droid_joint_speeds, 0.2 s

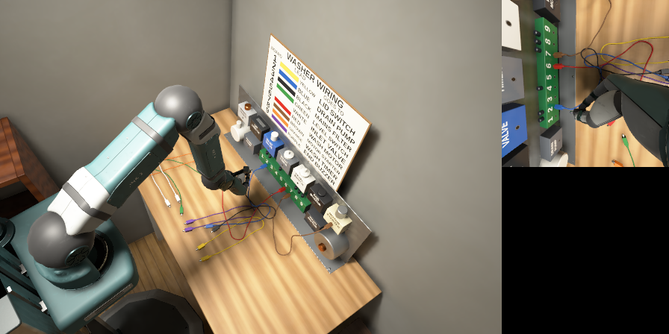R joints -5 61 111 -29 145, 633 61 129, 84 42 -33, -10 -47 -88, 0, tips 16 35 124, 16 56 126, 7 45 63. Torso joints 860. Base. Camera 110 -425 1134, 44 40 -80, 73 -68 7

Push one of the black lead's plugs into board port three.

[0.06, 0.32, -0.64, 0.34, 0.06, 1.00, 0.000, 0.000, 0.000, 0.000, 0.000, 0.000, 0.000, 0.000, 0.000, 0.000, 0.000, 0.000, 0.00]
